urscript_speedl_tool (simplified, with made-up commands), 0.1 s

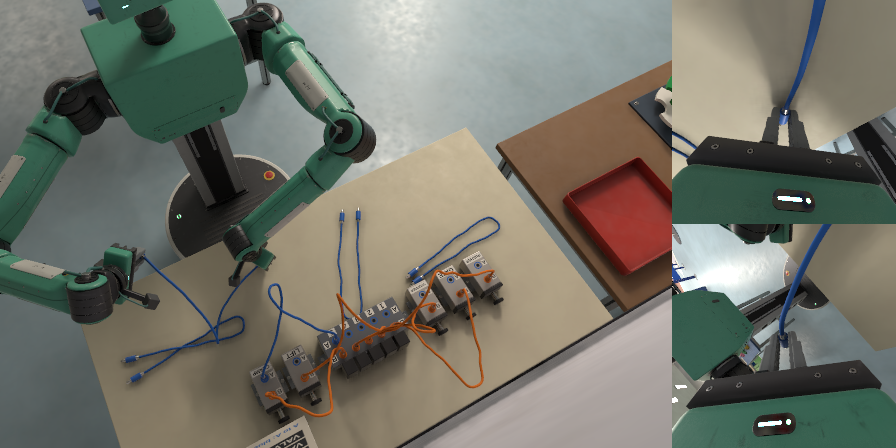R -440 1049 411, 5 73 68, -24 67 -70, 13. L -218 1368 525, 11 98 16, -85 1 53, 13. Base. Camera 1389, 0 91 42, 100 1 0

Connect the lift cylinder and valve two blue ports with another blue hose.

right: speedl(in_tool([0.131, 0.066, 0.041, -0.23, 0.27, -0.09]), a=5)
right: rq_move(255)
left: speedl(in_tool([-0.031, -0.017, -0.153, -0.05, 0.22, -0.10]), a=5)
left: rq_move(254)
set_base([0.000, 0.000, 0.00])
